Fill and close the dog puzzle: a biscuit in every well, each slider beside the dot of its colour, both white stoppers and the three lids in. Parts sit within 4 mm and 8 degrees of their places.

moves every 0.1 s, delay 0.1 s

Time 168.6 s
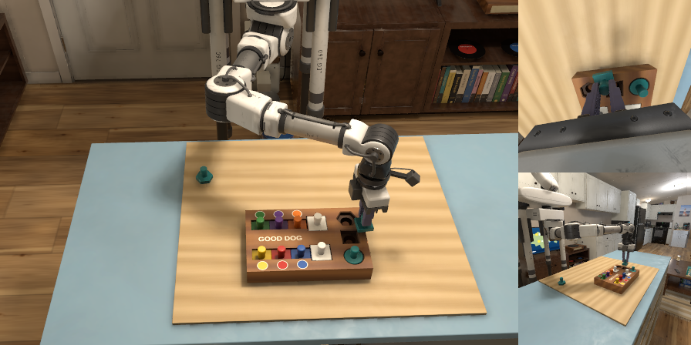C545 R560753462501600500513500401017e480698507

R487504492500505501500
R494503496500502500500
hold
R500500500
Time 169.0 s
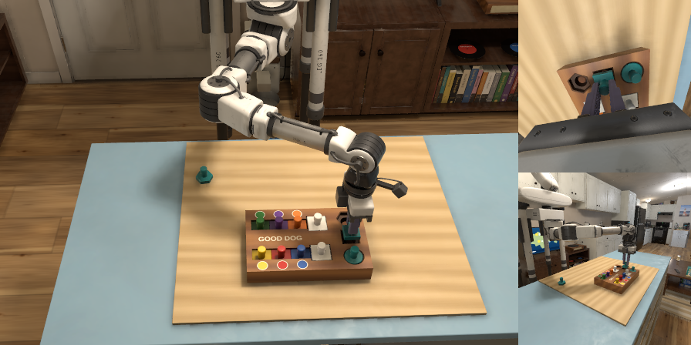C545 R554754458500600501505501400017e477699507

hold
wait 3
R500503500
R500506500
R500510500
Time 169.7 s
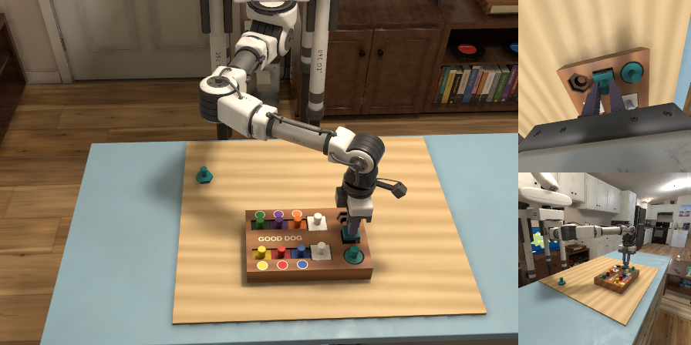C545 R554755458500600500505500400017e477699507

R500513500
R500510500
R500505500500500500510
R500501500500500500507
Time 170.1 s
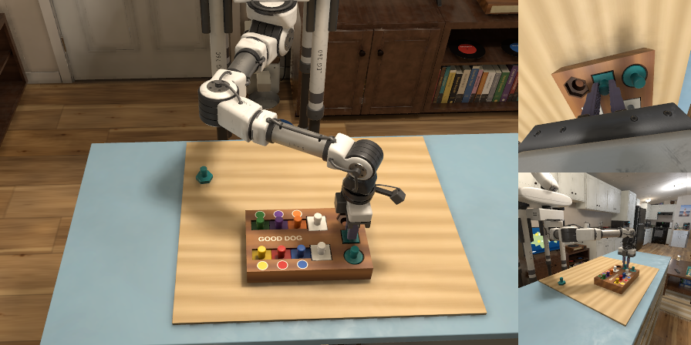C545 R554759458500600501505501400017e477702507

hold
hold
hold
hold
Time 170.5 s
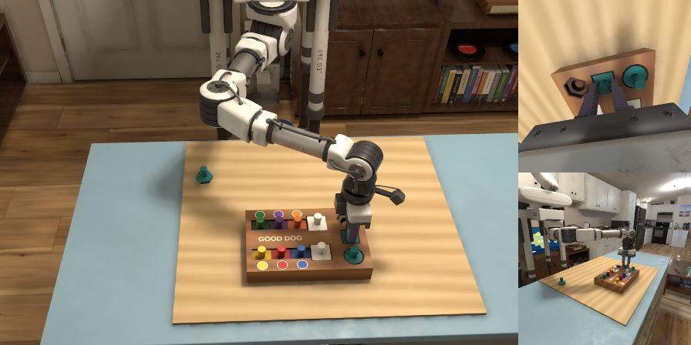C545 R554759458500600501505501400024e477702507

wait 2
R499487501e500489501
R497475503500499500510
R486474510
R472482518500499500500
